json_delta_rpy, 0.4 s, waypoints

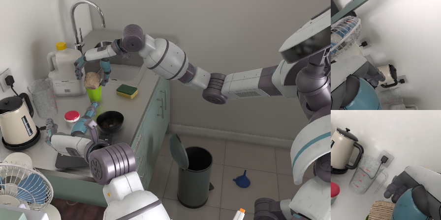R 927 -288 906, 31 6 -95, 94 15 32, 78, tips 22 9 153, 30 107 155, 6 108 154. L 798 106 1040, 34 -94 0, -87 -32 39, 119, tips 21 13 152, 30 -130 154, 6 -130 154. Camera 392 726 1599, 17 -77 -61, -98 -21 0

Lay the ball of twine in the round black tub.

{"right": {"position": {"x": -0.3, "y": 0.6, "z": -0.2}, "rotation": {"roll": -0.1, "pitch": 0.0, "yaw": 0.0}, "grip": 0.58, "thumb": {"thumb_x": 0.0, "thumb_y": 4.0, "thumb_z": 0.0}, "index": {"index_x": 0.0, "index_y": -4.9, "index_z": 0.0}, "middle": {"middle_x": 0.0, "middle_y": -5.0, "middle_z": 0.0}}, "left": {"position": {"x": -0.2, "y": 0.3, "z": 0.2}}}
